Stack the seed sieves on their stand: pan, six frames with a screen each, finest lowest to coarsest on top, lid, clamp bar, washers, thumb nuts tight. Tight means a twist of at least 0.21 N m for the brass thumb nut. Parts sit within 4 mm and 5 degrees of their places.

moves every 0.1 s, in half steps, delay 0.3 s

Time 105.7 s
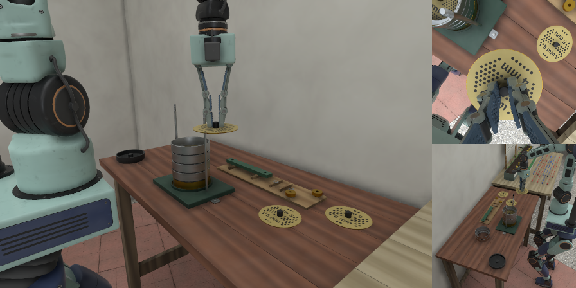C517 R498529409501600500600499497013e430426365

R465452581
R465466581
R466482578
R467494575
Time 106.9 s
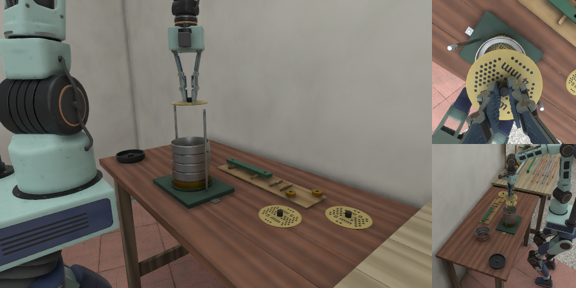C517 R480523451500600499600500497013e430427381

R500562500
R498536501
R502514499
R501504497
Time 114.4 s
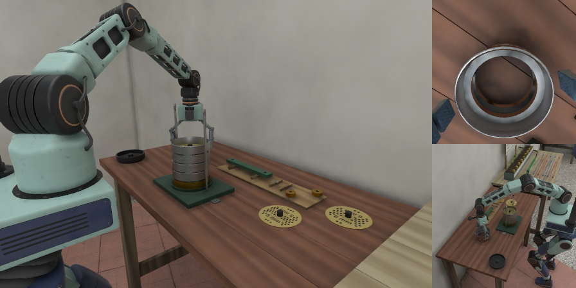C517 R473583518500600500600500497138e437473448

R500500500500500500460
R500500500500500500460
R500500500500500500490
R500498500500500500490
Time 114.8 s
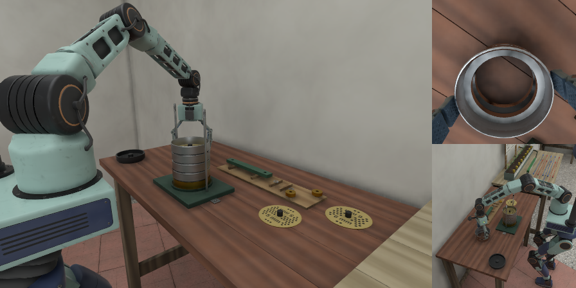C517 R473583518500600500600500497120e437473448

R500490500500500500490
R500476500
R501452497
R500432493
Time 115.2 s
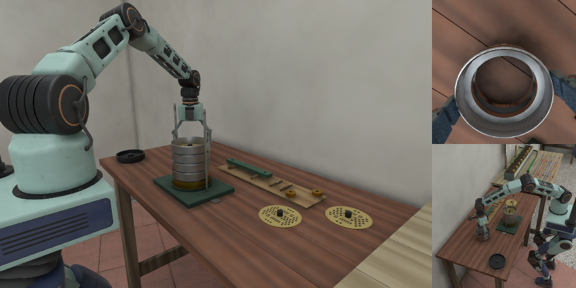C517 R473583518500600500600500497119e437473448

R501414478
R501406464e485442460
R503400456
R504402453
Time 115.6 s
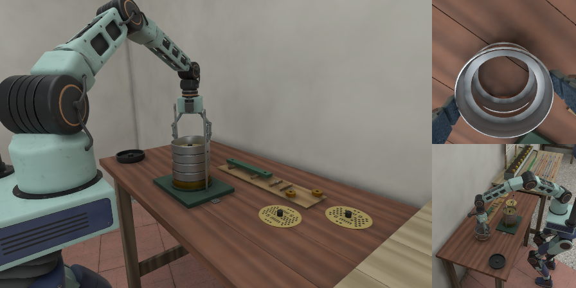C517 R473573517500600500600500497119e437468445

R504404453
R503404451
R504406450
R505406447
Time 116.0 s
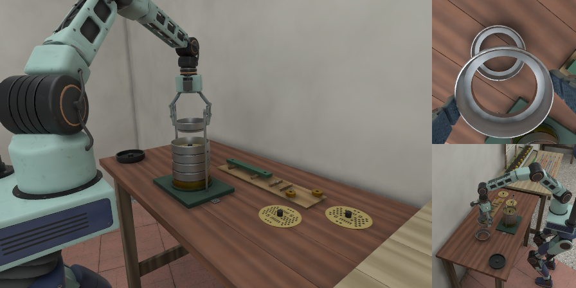C517 R474552509500600501600500497119e434454434

R505412443
R504420439
R504430434
R506442430
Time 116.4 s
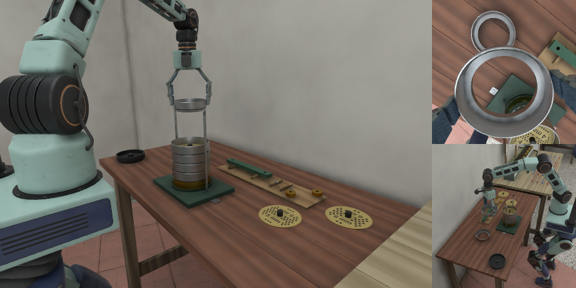C517 R475531498500600501600500497119e433443421

R506456426
R506468423
R507482420
R505494421
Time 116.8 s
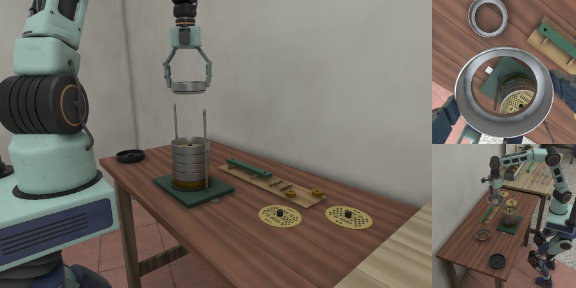C517 R476515483500600501600500497119e432435407

R504510427
R505524436
R504542450
R503558460
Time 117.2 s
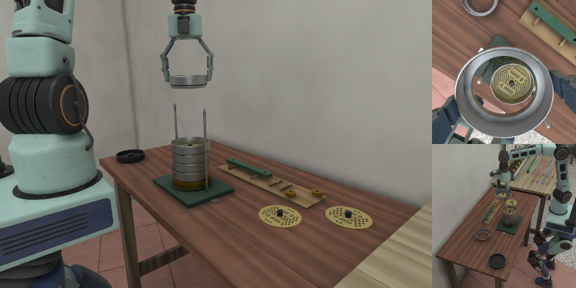C517 R478510466500600501600500497119e431429391

R502576473
R502588485
R500590493
R499582498e500508538
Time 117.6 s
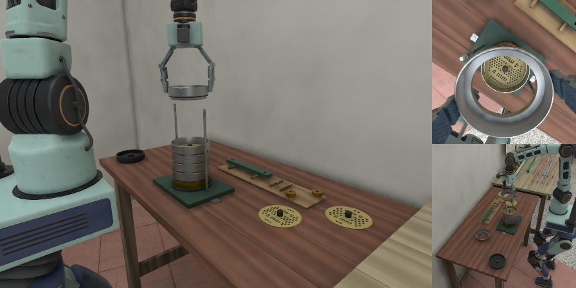C517 R479519454500600500600500497119e430427383

R500558500
R500534500
R502514499
R500504500
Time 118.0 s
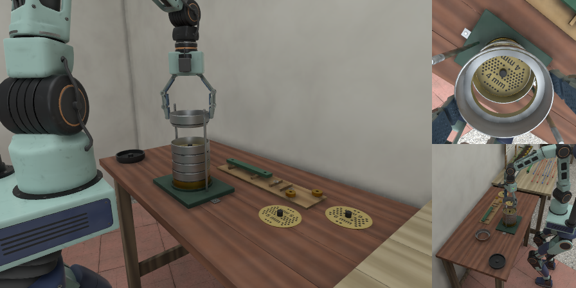C517 R479539452500600500600500497119e431429390

hold
hold
R498510501
R496522500
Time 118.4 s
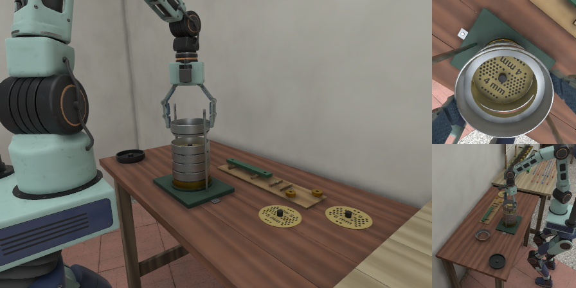C517 R479544452500600500600500497119e431429392

R497530499
R497532499
R498526501
R500518500
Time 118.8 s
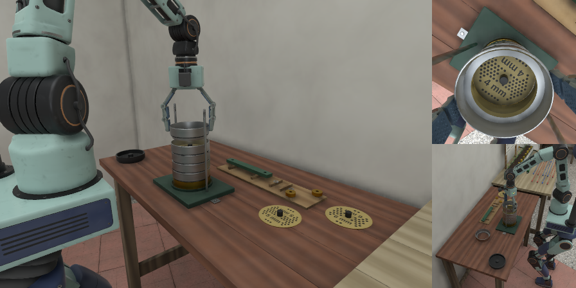C517 R478547452500600500600500497119e431430394

hold
R500502500
hold
hold
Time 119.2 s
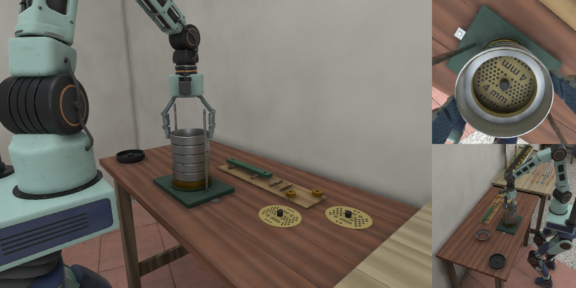C517 R478552452500600500600500497119e432431397

R500502500500500500519
hold
hold
hold
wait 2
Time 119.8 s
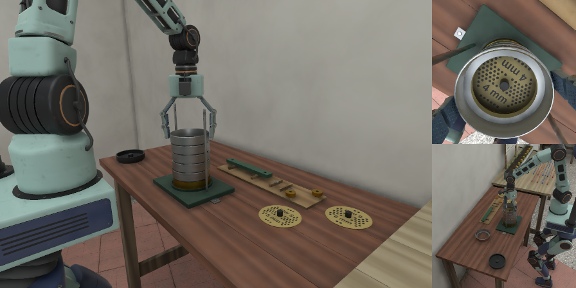C517 R478552452500600500600500497130e432431397

R500492500
R500482500
R502462499
R502440499
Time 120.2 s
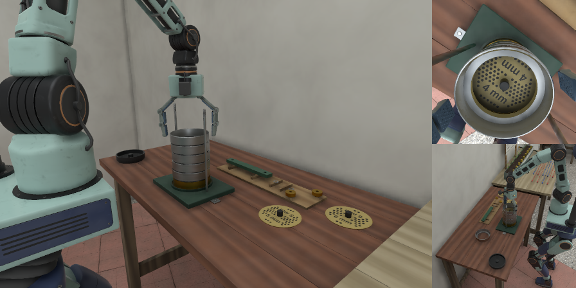C517 R478552452500600500600500497138e432431397

R506426494
R514424489
R524432482
R534444474
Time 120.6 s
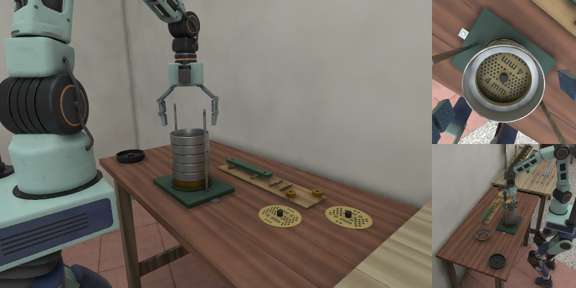C517 R479542451500600500600500497138e431429392

R541456467
R549468462
R559480454
R570490447
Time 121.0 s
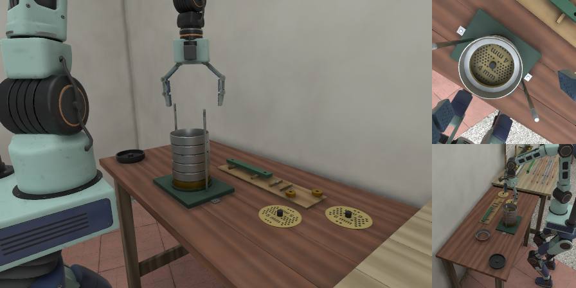C517 R485528447500600500600500497138e431427384

R576500443
R577508442
R574516442
R570526447
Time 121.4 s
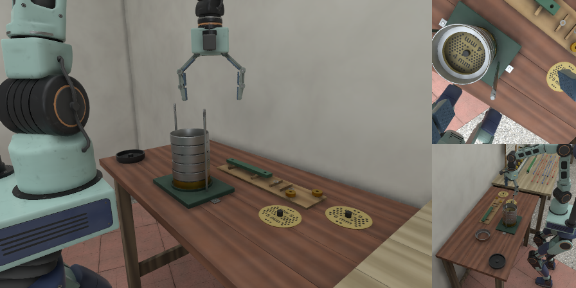C517 R499524437500600500600500497138e433427383

R567534449e530514538
R561542455
R558550457
R556560458
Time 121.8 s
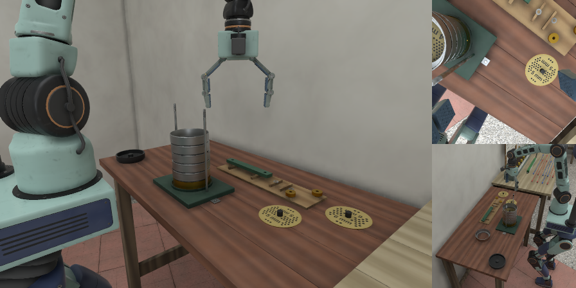C517 R515528424499600500600501497138e439429389

R551570461
R545576467
R544584468
R542590469
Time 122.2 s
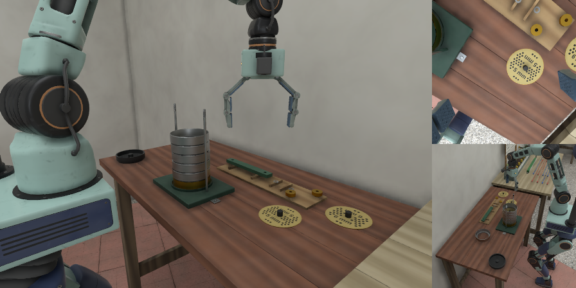C517 R528540415499600500600501497138e448434397

R534588474
R524584482e549536521
R514568492e536530520
R505544497
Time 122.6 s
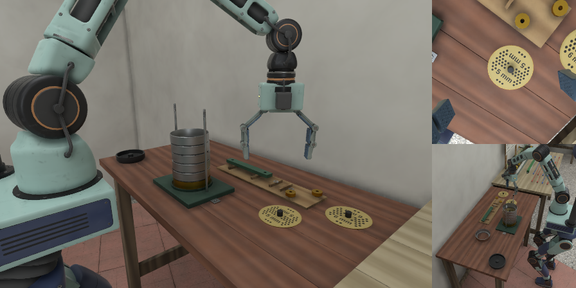C517 R538560408499600500600501497138e462441403

R500524500
R500510500
hold
hold
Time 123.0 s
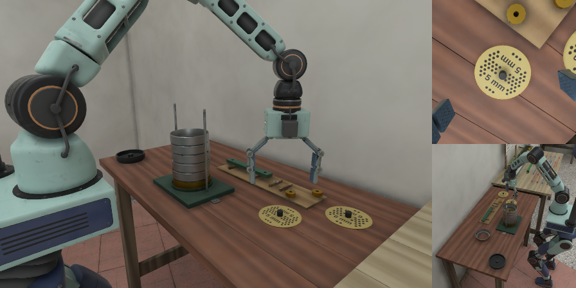C517 R540573406499600500600501497138e471448407

hold
R497506499500500500460
R497514499500500500460
R497518499500500500460
R497520499500500500460
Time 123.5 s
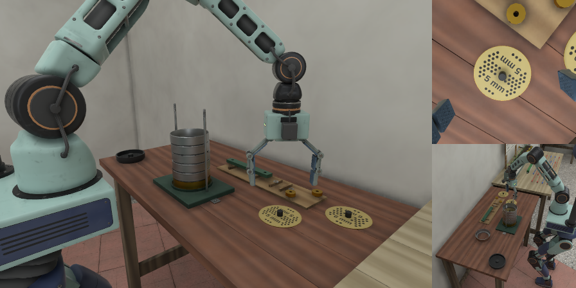C517 R540573406500600500600500497138e471449407

R497520499500500500460
R497520499500500500460
R500520500500500500460
R500522500500500500462
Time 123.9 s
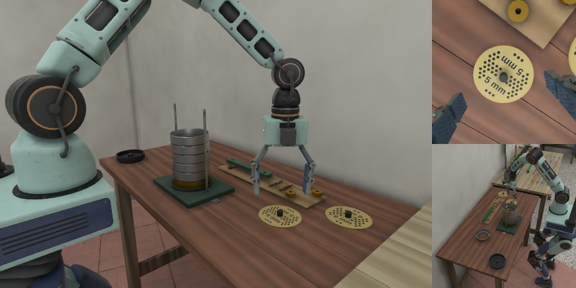C517 R539577406500600500600500496103e472450408

R500532500
R500538500
R500534500
R500522500
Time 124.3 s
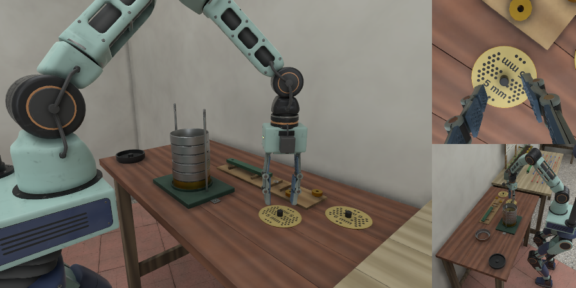C517 R539582406500600500600500497045e475452408

R500512500
R500504500
hold
hold
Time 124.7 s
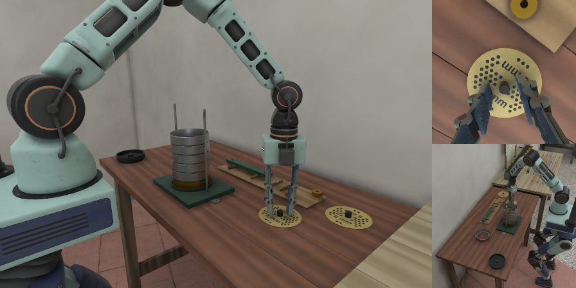C517 R539589406500600500600500497036e478455409

R500500500500500500464
hold
hold
hold
hold
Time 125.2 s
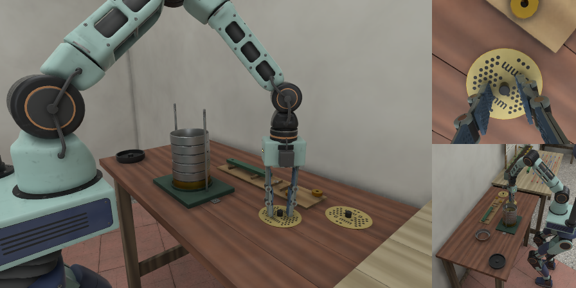C517 R539589406500600500600500497036e478455409

hold
R500494500
R500484500
R498466501
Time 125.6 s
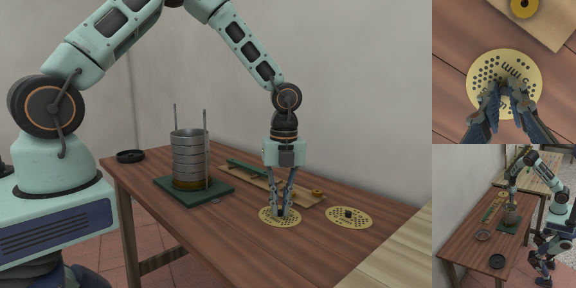C517 R539589406500600500600500497013e478455409

R497446502e468474498
R488426507e454464498
R477414517500500500500
R470406523
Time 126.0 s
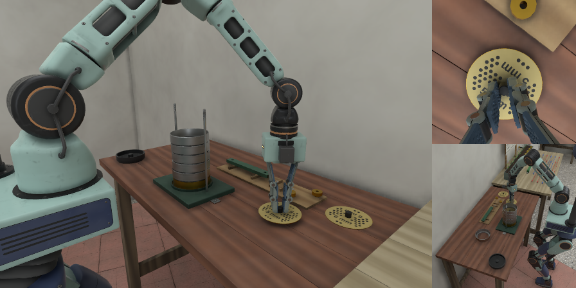C517 R539586406500600500600500497013e476453409

R465406527
R463408528
R461408529
R462408530
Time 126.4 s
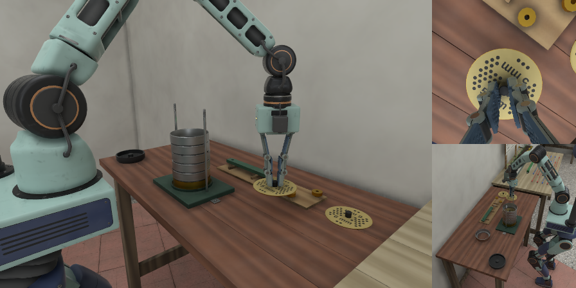C517 R535567409501600500600499497013e464444406

R462406530e443472469
R461408529
R459410533
R456414535
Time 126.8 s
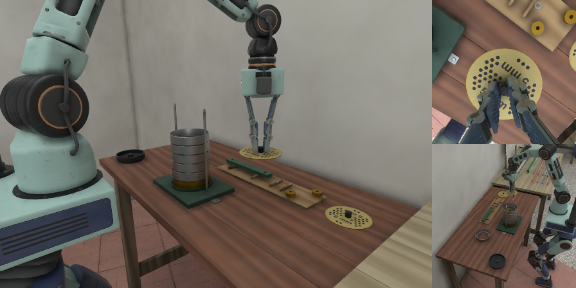C517 R526546415501600500600499497013e450434399

R452426537
R450436541
R447446543
R444456547
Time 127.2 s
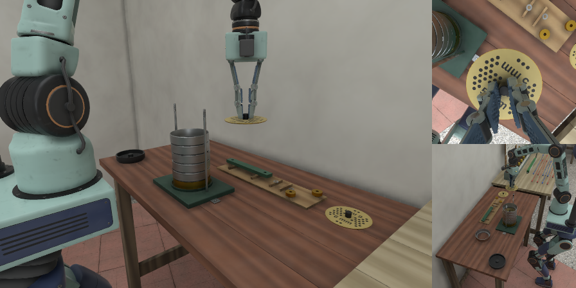C517 R517526422501600500600499497013e439429389

R440468547
R436478552
R434488553
R436500552
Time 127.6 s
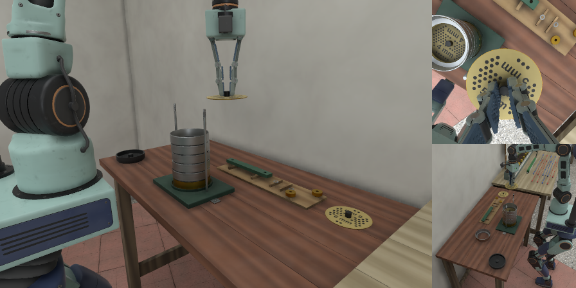C517 R505514431501600500600499497013e434427382

R441512546
R451526538
R457540534
R466554526
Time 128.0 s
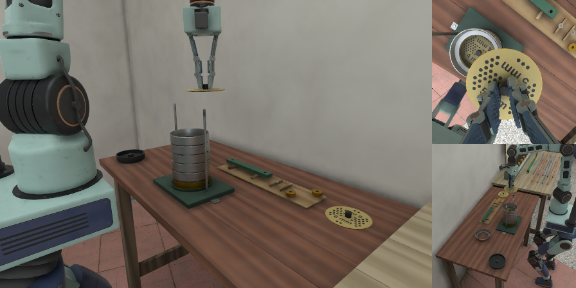C517 R490511443501600500600499497013e431427379

R477568519
R485576514
R493578507
R498566501
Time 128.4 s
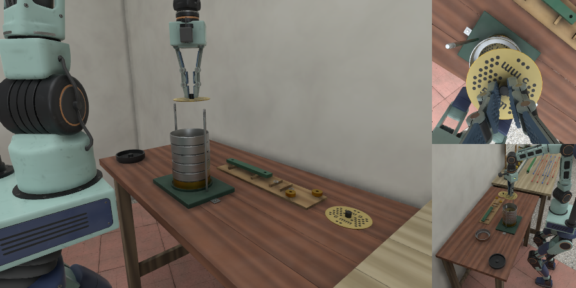C517 R481520450500600499600500497013e430427381

R500546500
R500524500
hold
hold
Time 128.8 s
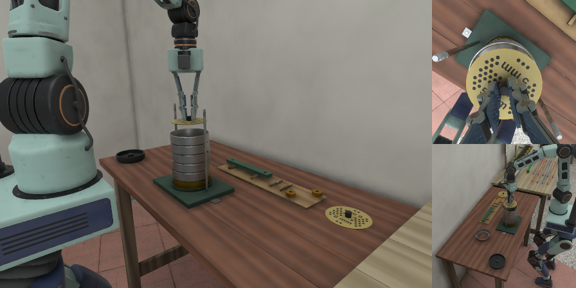C517 R479536451500600499600500497013e431428388

hold
R498512501
R498524501e496504517
R498538501
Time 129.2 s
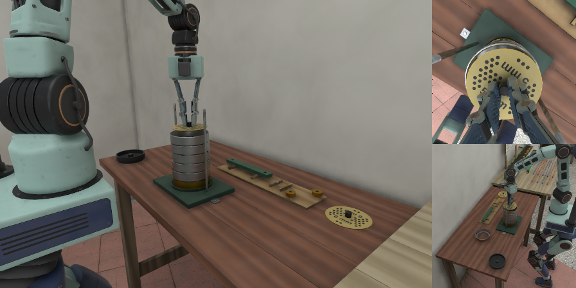C517 R479539451500600500600500497013e431428389

R498542501
R500536500
R500520500
R500508500
